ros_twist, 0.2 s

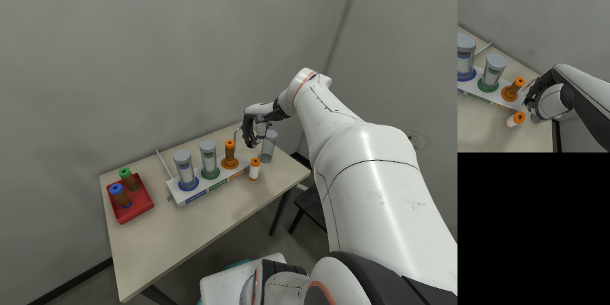R 493 -98 203, 8 2 -100, 98 19 8, 4, tips 21 55 176, 34 81 178, 8 79 176, -14 60 79, -31 60 72. Camera 21 133 609, 72 -21 -67, -28 -96 0

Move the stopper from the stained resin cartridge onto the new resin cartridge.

twist: {linear: {x: -0.060, y: -0.063, z: -0.079}, angular: {x: -0.01, y: -0.01, z: -0.03}}
gripper: {position: 0.000}
thumb: {thumb_x: 0.000, thumb_y: 0.000, thumb_z: 0.000}
index: {index_x: 0.000, index_y: 0.000, index_z: 0.000}
middle: {middle_x: 0.000, middle_y: 0.000, middle_z: 0.000}
ring: {ring_x: 0.000, ring_y: 0.000, ring_z: 0.000}
little: {little_x: 0.000, little_y: 0.000, little_z: 0.000}
